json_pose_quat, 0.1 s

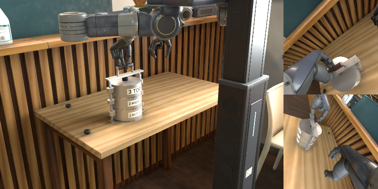R 397 -105 248, 0 0 -100, 66 75 0, 44, tips 15 17 124, 23 76 125, 6 76 125, -10 40 66, -21 39 60. L 384 145 248, -7 -1 -100, -100 0 7, 13, tips 15 -31 124, 23 -58 126, 6 -58 125, -11 -43 56, -22 -42 51. Base. Camera -625 969 579, 69 -64 -34, -68 -73 -2
{"right": {"position": [0.397, -0.105, 0.248], "rotation": [0.003, 0.350, 0.937, -0.001], "gripper": 0.044, "thumb": [0.015, 0.017, 0.124], "index": [0.023, 0.076, 0.125], "middle": [0.006, 0.076, 0.125], "ring": [-0.010, 0.040, 0.066], "little": [-0.021, 0.039, 0.060]}, "left": {"position": [0.384, 0.145, 0.248], "rotation": [0.027, 0.706, -0.707, -0.021], "gripper": 0.013, "thumb": [0.015, -0.031, 0.124], "index": [0.023, -0.058, 0.126], "middle": [0.006, -0.058, 0.125], "ring": [-0.011, -0.043, 0.056], "little": [-0.022, -0.042, 0.051]}, "base": [0.000, 0.000, 0.000]}

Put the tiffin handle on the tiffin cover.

{"right": {"index": [0.024, 0.077, 0.125]}, "left": {"position": [0.384, 0.145, 0.244], "gripper": 0.000, "thumb": [0.017, -0.050, 0.118], "index": [0.022, -0.049, 0.122], "middle": [0.006, -0.050, 0.121], "little": [-0.021, -0.041, 0.051]}}
